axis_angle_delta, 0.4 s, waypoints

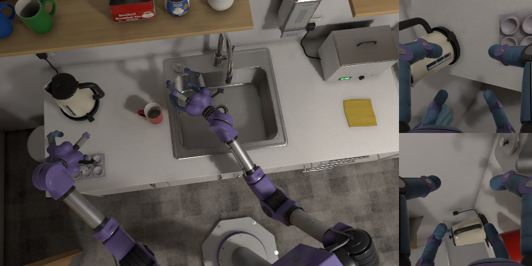R 902 -145 1074, 96 13 -23, -25 75 -61, 113, tips 0 -67 179, 66 0 179, 0 66 179, -66 0 179. L 899 360 1114, 50 -23 -84, -87 -20 -46, 107, tips 0 63 178, 64 0 179, 0 -64 178, -64 0 179. Camera 420 97 2381, 19 -14 -97, -55 -83 1

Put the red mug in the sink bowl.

right position: -1.5 5.8 1.0; rotation: -0.40 0.54 0.74 25.7; gripper: 11.3; index: 0.0 0.0 0.0; middle: 0.0 0.0 0.0; ring: 0.0 0.0 0.0
left position: 0.0 0.0 0.0; rotation: 0.87 -0.48 0.04 0.1; gripper: 10.7; index: 0.0 0.1 0.0; middle: 0.0 -0.1 0.1; ring: 0.0 0.0 0.0
